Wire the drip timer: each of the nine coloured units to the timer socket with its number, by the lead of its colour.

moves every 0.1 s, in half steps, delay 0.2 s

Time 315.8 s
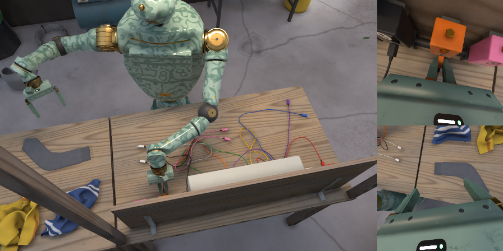C560 R345767420528585456415500447110e340754507 L474813336513583445402501479012e521762413

L505500482
L503500492
L502500501
L501500503
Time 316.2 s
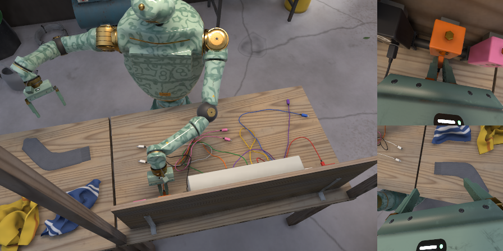C560 R345767420528585456415500447110e340754507 L474813336512583445402501479012e521762413

hold
L499500502
hold
hold
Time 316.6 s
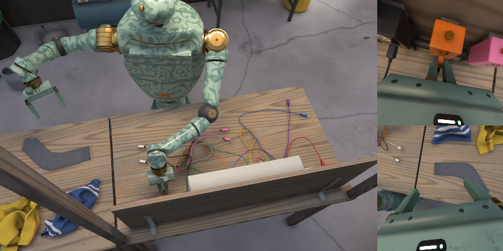C560 R345767419528585456415500447110e340754507 L474813336513582444402500479012e521763414

L501500503500502500515
hold
L502500501500500500500
hold
L497490508
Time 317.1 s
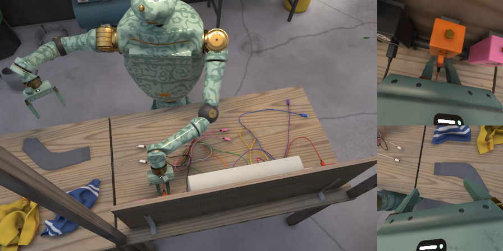C560 R345767419528585456415500447110e340754507 L474813337512582444402501479027e522763414

L495472521
L497448537500506500500
L499422548500516500500e548500497
L506400548500532500500e569488491
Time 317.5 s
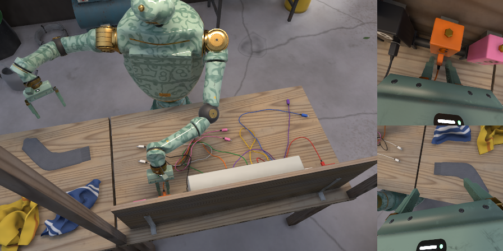C560 R345767419528585456415500447110e340754507 L473810339512582444402500480027e525764414

L518386541500552500500
L532384539500568500506
L542392545500574500500
L551412557500576500500
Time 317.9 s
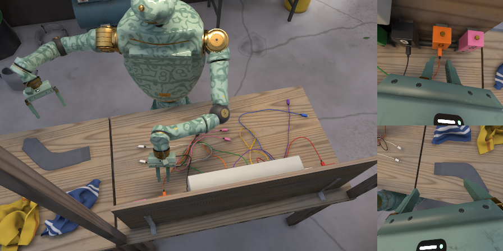C560 R345767419528585456416500446110e340754507 L474791348499582442400500502027e537762413

L562434569500576500500
L574464580500576500500
L582492590500572500500
L587514596500570500500
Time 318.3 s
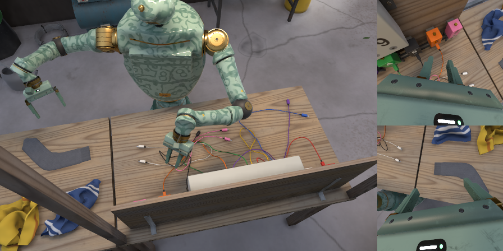C560 R345767419528585456416500446110e340754507 L487772362466582453420500560033e567756420

L587526596500570500500
L585534595500568500500e583498595
L584542594501568498500
L581550591501568498500
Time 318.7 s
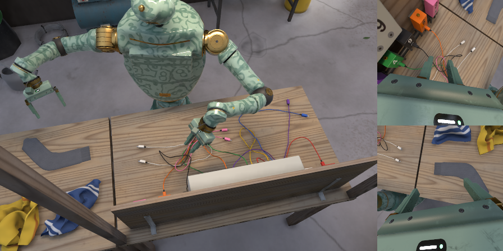C560 R345767419528585456416500446110e340754507 L505775381447582476460501591033e588756439

L579556590500570500500
L577566586500572500500
L573576581501572498500
L562576569501566498500
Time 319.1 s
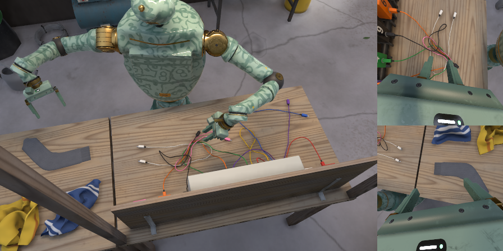C560 R345767419528585456416500447110e340754507 L522786401443582504509501600033e599752455

L545566550501556498500
L527546531501538498500
L511522512
L502506504500504500500
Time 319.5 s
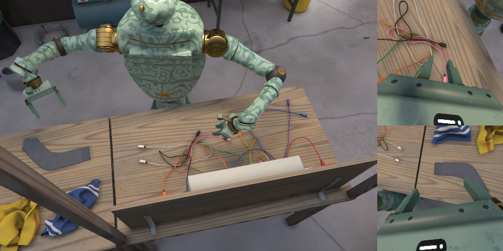C560 R345767419528585456415500447110e340754507 L533799413449582527548500588033e600753458

hold
hold
B500501503
B500503514
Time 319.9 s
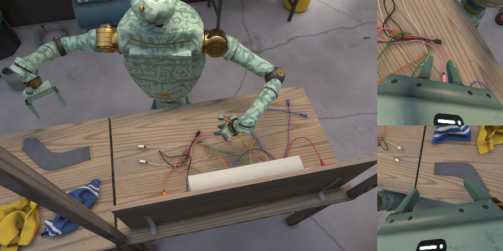C560 R345767419528585456415500447110e340754507 L534802414451582531554500584033e599754458

B500507528
B499510543
B499513555
B499515565
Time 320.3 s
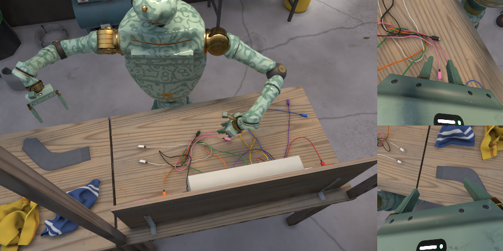C560 R354767410531585458420500440110e342754497 L543802419450582527548500588033e604754468

B499517571
B499518574
B499517572
B499516569
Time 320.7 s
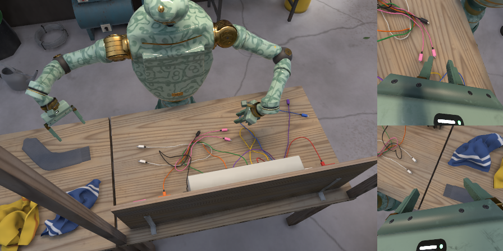C560 R382767388539585465434500425110e352754471 L565802436445582516529500596033e615754496

B499515563
B499513552
B499510539
B500506526
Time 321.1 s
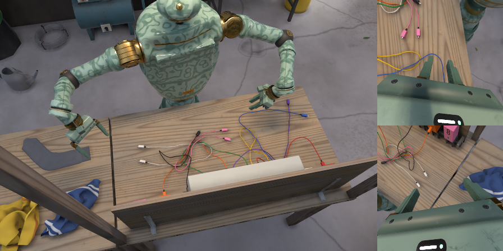C560 R411767374545585473449500414110e366754450 L582802455443582506510500599033e620754523

B500502511
hold
hold
hold
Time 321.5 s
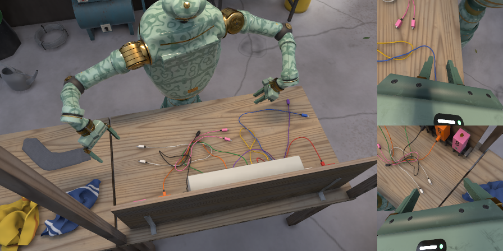C560 R418767371546585475453500412110e370754445 L585802460442582503506500600033e620754530

hold
hold
hold
L520498506500516507500
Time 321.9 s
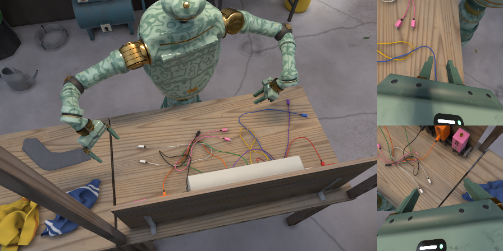C560 R418767372546585475453500412110e370754445 L585802460443582503506500600033e620754530

L544498513500532514500
L569498520502550518500
L582500525505562518500
L576502520504556512500
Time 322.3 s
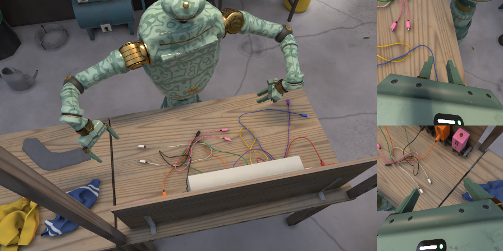C560 R418767372546585475453500412110e370754445 L593802462437576517527501596033e620755525

L559504516503544507500e511478449
L550504515503538502500e515458457
L550502515502536501500e519438455
L565506518501546498500e512438450
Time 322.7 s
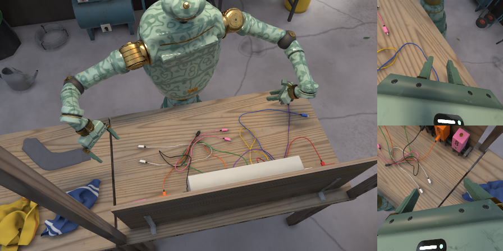C560 R418767372546585475453500412110e370754445 L607802466442571540559502581033e623750513

L587512525499560497500e504458445
L593520527496570495500e499478456
L586526527491574492500e499492484
L574532524485574490500e501502513
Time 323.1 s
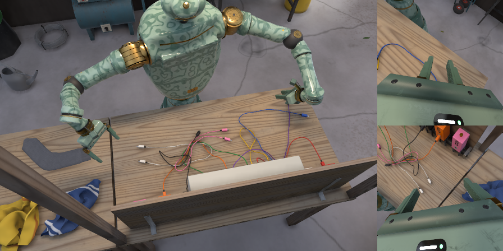C560 R418767372546585475453500412110e370754445 L624805470462571559586503551033e624741503

L555536518480570491500e503514538
L534540511481558492500
L514542505489538495500
L503534499494522498500
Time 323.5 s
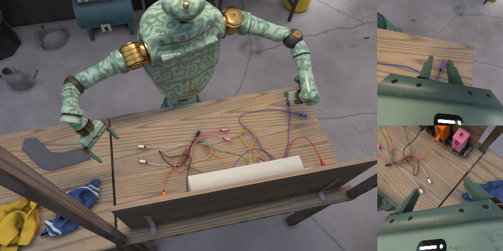C560 R418767372546585475453500412110e370754445 L636812474497580560600501504033e624743507

L500520500496512499500
L500508500
L499504502
hold
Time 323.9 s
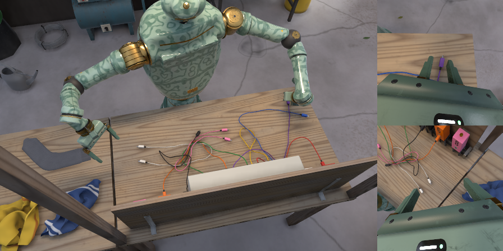C560 R418767372546585475453500412110e370754445 L637817474504582557600500493033e624746509

hold
hold
L510530507500500500494
L519558511
L514558507
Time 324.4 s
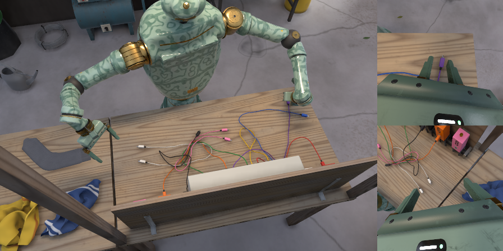C560 R418767372546585475453500412110e370754445 L637818474504582557600500493033e623747509

L506542502
L500524500
L499512502
L500504500
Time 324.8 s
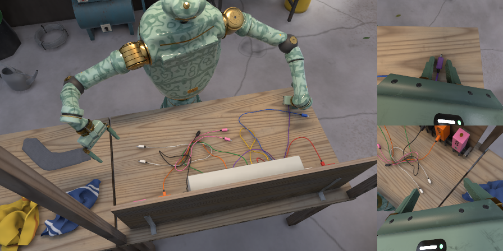C560 R418767372546585475453500412110e370754445 L639829476504582558600500493027e621752507

hold
L500500500500498500472
hold
hold
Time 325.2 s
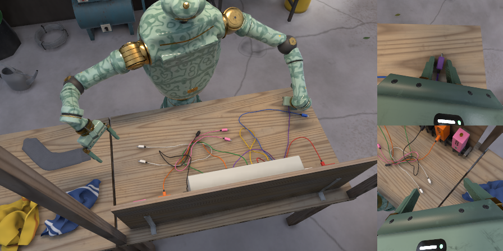C560 R418767372546585475453500412110e370754445 L639830476504582557600500493028e621753507

hold
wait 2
L500480490
L497454479498498499500
L492426466499480502500
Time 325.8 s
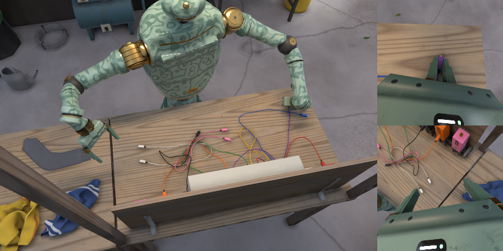C560 R418767372546585475453500412110e370754445 L639829476503582558600500494012e621752506

L485410458498460506500
L478410451497442508500
L470420448497430508500
L463426444495426507500
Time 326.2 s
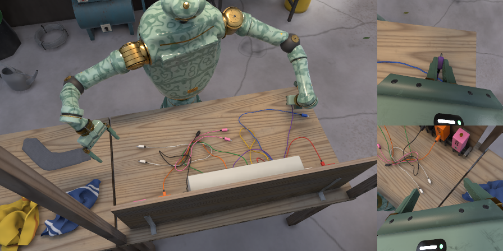C560 R418767372546585475453500412110e370754445 L637813468491583555599502514012e623744502

L457432439495426504500
L449440433495426504500
L443446427495426504500
L438450421495426504500
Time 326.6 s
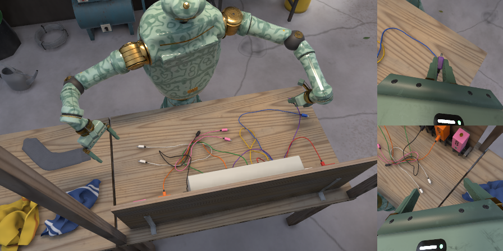C560 R418767372546585475453500412110e370754445 L629798455462584539577506563012e624736499

L431454417495424504500e504480515
L425460415496424502500
L420464411494424501500
L414466410494426501500
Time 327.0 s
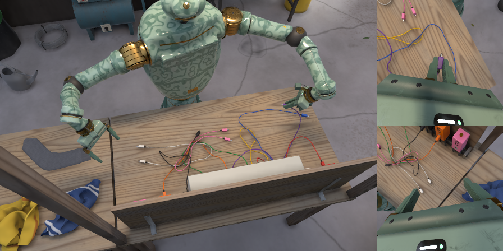C560 R418767372546585475453500412110e370753445 L615788438447584511533509594012e625732501

L411468410497430501500
L407470412497430501500e499486484
L404472413497432501500e496480473
L402474416498436503500
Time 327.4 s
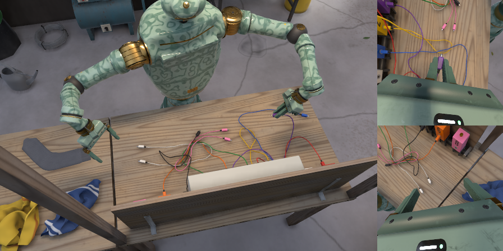C560 R418767372546585475453500412110e370754445 L597781419449584481480510598012e625730501

L400476420498440503500
L396478419498440503500
L393480422498442503500
L394482425499446504500
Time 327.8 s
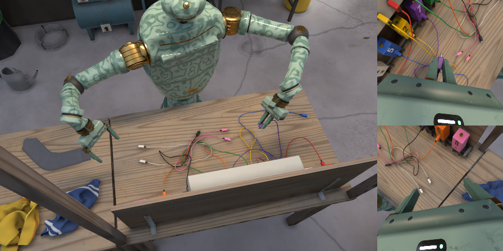C560 R418767372546585475453500412110e370754445 L579777403461584462442510581013e623727492

L394482428499448504500
L393486429499446504500
L390488430499446504500
L389494432498446506500
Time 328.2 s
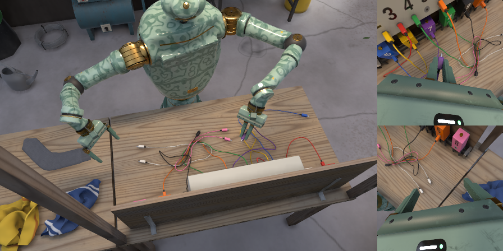C560 R418767372546585475453500412110e370754445 L557773387478584450414507551013e613720472

L390504434497446508500
L404522432495448507500
L424536431495450507500e373514438
L457536442495462504500e404524459
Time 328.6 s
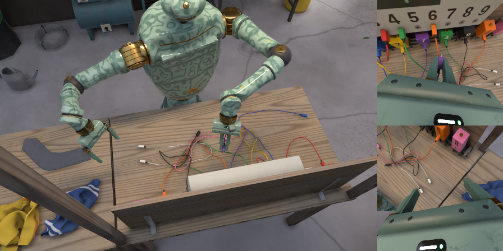C560 R418767372546585475453500412110e370754445 L532773371498583444400503507013e583716447

L485528458496476502500e441524479
L500520476497488501500
L502508487
L498506496
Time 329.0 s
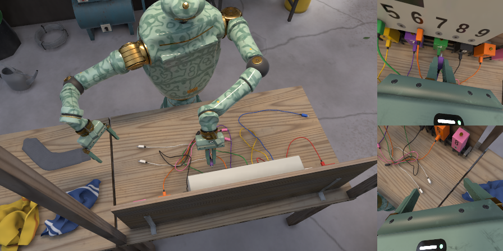C560 R418767371546585475453500412110e370753445 L525780359511582444402500482013e568720441

L498502499500500500500
hold
L500498500
hold
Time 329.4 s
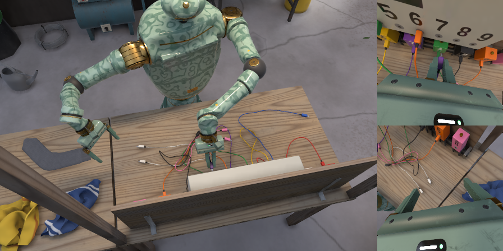C560 R418767372546585475453500412110e370754445 L525781358511582443402500481013e568721441

hold
hold
L511498488
L521496473500498500500
L524494465
